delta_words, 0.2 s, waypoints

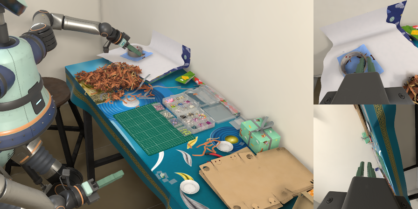R -85 976 1037, 79 -1 62, -30 87 40, 9. L -55 994 1947, 68 66 32, 42 1 -91, 10. Camera 1808, 2 56 83, 100 -4 0

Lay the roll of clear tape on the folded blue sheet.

R right 0 open 1 L down 4 close 2
